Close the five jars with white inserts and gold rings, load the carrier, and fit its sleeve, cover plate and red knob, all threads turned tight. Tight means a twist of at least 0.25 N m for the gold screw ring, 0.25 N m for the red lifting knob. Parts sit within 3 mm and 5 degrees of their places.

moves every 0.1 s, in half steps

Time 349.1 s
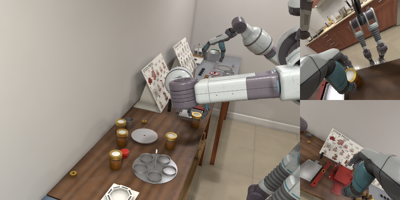C525 R611629690500600500408500539080t521507653i534608654m509608654e733632680 L581690609500600499401500515049t521478653i534409655m509408654e542613509

L503506501497590502500e523480595
L502506499498590501500
L502506499498588501500e524474580
L501506497499588503500
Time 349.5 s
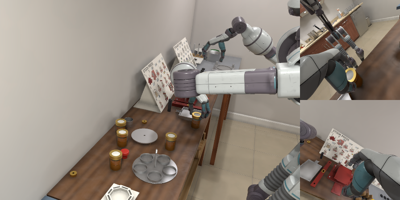C525 R611629690500600500408500539080t521507653i534608654m509608654e733632680 L582691610500600500429500570049t520478653i534409655m509408654e546609526

L501506497497588504500e529512552
L501506497497588504500e529538536
L502506499499588503500t503473495e524528530
L499506498499582503500e516516521
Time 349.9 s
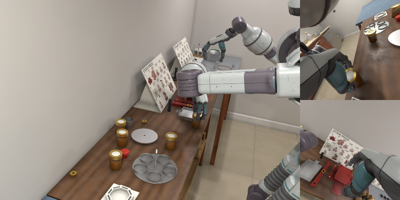C525 R611629690500600500408500539080t521507653i534608654m509608654e733632680 L582691609499600500476499597049t520478653i534409655m509408654e551612534

L497506499499574503500
L499506498499550503500
L499506498499524503500
hold
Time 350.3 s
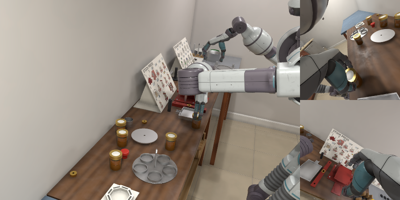C525 R611628690500600500408500539080t521507653i534608654m509608654e733632680 L582691609498600501513500599049t521478653i534409655m509408654e552611536

L497506499
hold
L497502499
L497496499
L497472499
